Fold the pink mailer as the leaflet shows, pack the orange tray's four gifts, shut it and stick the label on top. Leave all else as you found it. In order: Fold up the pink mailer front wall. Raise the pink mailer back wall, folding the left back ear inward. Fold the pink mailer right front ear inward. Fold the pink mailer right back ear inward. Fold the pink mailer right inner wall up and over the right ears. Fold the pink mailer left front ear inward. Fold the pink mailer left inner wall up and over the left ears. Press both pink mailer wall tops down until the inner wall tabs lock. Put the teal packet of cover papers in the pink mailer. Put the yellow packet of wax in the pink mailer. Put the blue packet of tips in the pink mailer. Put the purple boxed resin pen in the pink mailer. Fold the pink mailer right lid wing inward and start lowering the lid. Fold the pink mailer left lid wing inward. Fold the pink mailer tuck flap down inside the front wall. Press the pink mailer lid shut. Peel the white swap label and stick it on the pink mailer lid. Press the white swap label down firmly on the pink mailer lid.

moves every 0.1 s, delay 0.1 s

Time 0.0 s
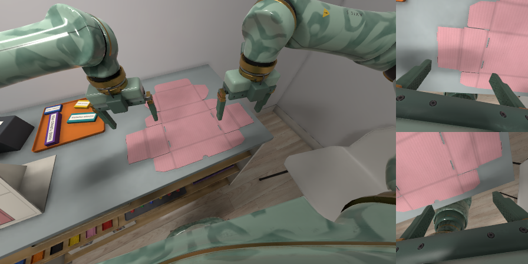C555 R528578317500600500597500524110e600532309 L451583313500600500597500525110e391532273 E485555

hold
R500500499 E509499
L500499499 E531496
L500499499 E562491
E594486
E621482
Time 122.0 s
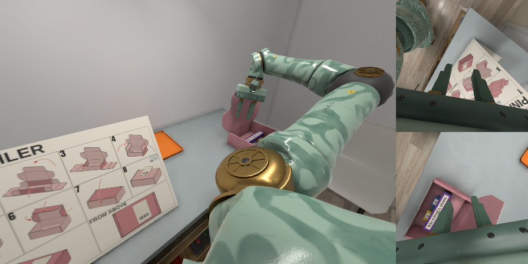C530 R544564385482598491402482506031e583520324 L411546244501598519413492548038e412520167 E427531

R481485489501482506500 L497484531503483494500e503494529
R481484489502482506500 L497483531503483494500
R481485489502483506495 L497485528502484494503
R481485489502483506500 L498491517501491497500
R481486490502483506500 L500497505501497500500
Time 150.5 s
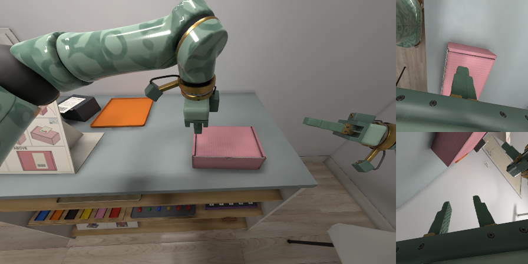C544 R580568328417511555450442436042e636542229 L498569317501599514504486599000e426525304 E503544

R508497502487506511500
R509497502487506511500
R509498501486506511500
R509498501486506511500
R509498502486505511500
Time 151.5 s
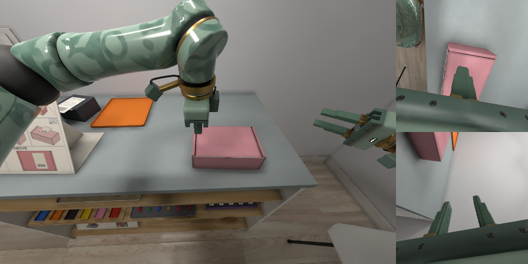C544 R590567330427510567476404487042e637545222 L498569317501599514504486599000e426525304 E503544

R509498501486506511500
R508499501487505510500
R505499501492503506500
hold
hold
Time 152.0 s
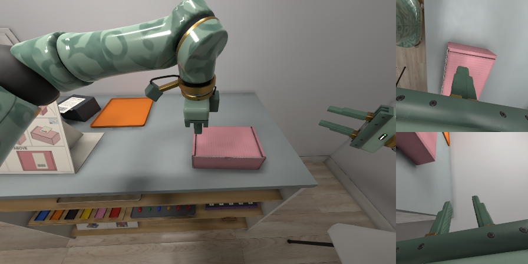C544 R594566331431512571492401509039e637546221 L498569317501599514504486599000e426525304 E503544

hold
hold
hold
R499500498
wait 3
L499500488
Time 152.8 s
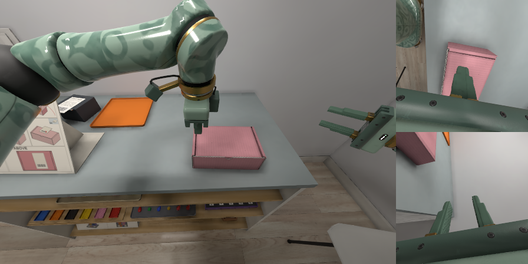C544 R594566331431512571491401509039e637547220 L498569317501599514504486599000e426525304 E503544

L498500476
L498500471500499501500
L498500473
L499500484
hold
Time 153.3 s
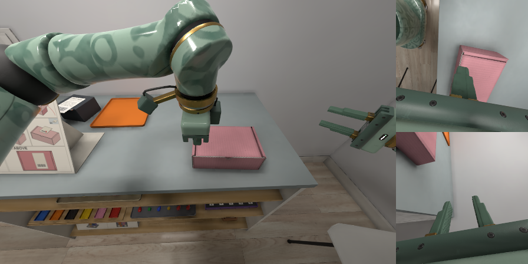C544 R594566331431512571491401509039e637547220 L497569306500599514503486599000e426525304 E503544

hold
hold
hold
B501504504
B504512511
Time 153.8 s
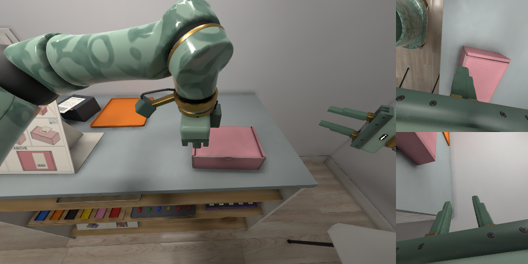C544 R594566331431512571491401509039e636547221 L497569305500599514503486599000e425525304 E503544

B507521519
L497500500500500499500 B509530527
B511538535
B513544541
B514550546
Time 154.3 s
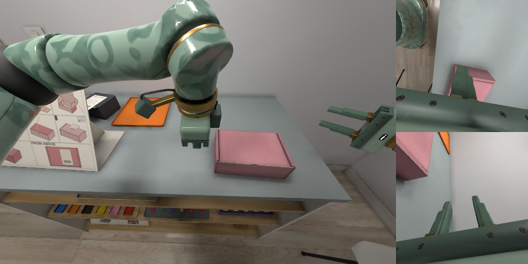C544 R594566331431512571492401509039e633547224 L497569305500599514503486599000e421525304 E503544

B515556551
B516560555
B517563558
B518565560
B518566561
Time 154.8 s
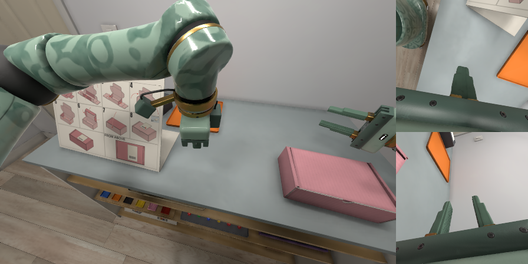C544 R594566331431512571491401509039e632547225 L497569305500599514503486599000e420525303 E503544

B518566560
B517564558
L500499499 B516561556
B516557553
B515552548
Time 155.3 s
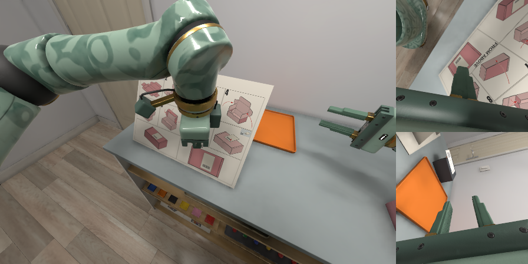C544 R594566331431512571491401509039e633547224 L497569305501599514503486599000e421525303 E503544

B513546542
B511539536
B509532529
B507524522
B505515514
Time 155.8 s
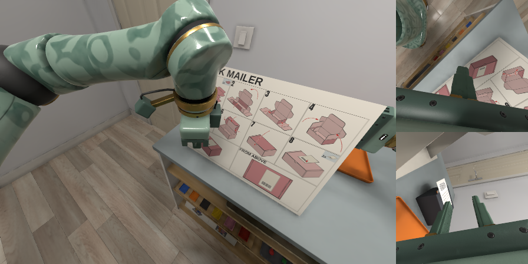C544 R594566331431512571491401509039e636547221 L497569305501599514503486599000e425525303 E503544

hold
hold
hold
hold
hold
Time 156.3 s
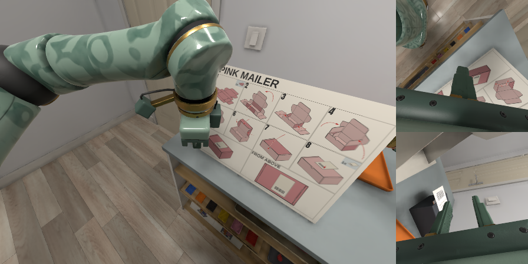C544 R594566331431512571491401509039e636547220 L497569305500599514503486599000e426525304 E503544

R494512503500499500500
R489524507500498500500
R487528509500497500500
R486528509
R488524508500499501500
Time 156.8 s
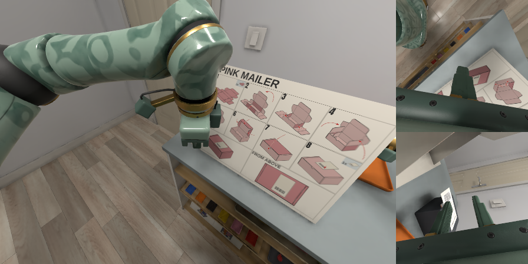C544 R590576334429513569491401509039e636542230 L497569305500599514503486599000e426525304 E503544

R489520508500499501500
R490517508
R492514507e496495518
R496508504e497495512
hold
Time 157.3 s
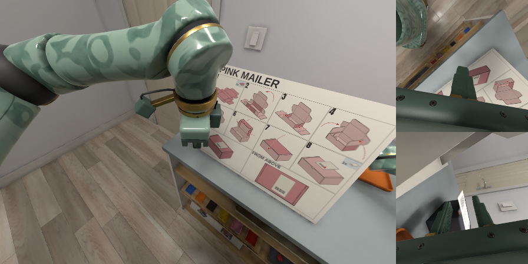C544 R585586338428512568491401509039e634540240 L497569305500599514503486599000e426525304 E503544

hold
hold
R499499499
R498499500
R495499504
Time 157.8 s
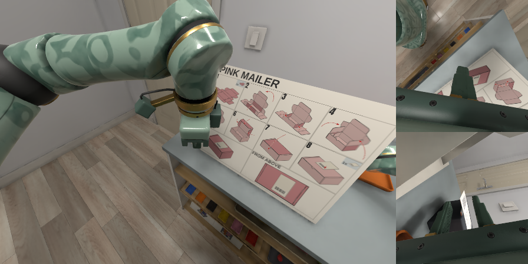C544 R584587338428512568491401508039e634539241 L497569305501599514503486599000e426525304 E503544

R491499508e496494513
R489499509e495493515
R489499509500500500496
R490500509
R490499509e494494515
